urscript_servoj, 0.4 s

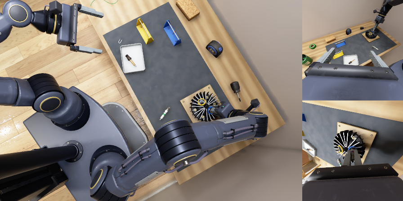R joints -18 51 -51 77 41 75 137, 537 -231 88, -6 40 -91, 13 -90 -41, 9. L joints 0 -33 -10 129 26 45 107, 336 216 319, 68 -49 -54, -63 -77 -9, 110. Torso joints 492. Base. Camera 274 -144 990, 9 12 -99, 79 -61 0
servoj([-0.3142, 0.8886, -0.8851, 1.3437, 0.7101, 1.3175, 2.3836]) # right
rq_move(234) # right
servoj([0.0041, -0.5763, -0.1687, 2.2497, 0.4509, 0.7873, 1.8747]) # left
rq_move(0) # left
set_torso([0.492])
set_base([0.000, 0.000, 0.0000])

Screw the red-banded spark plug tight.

servoj([-0.3535, 0.9338, -0.9816, 1.3391, 0.7844, 1.3635, 2.9009]) # right
rq_move(199) # right
servoj([0.0037, -0.5778, -0.1697, 2.2508, 0.4510, 0.7878, 1.8737]) # left
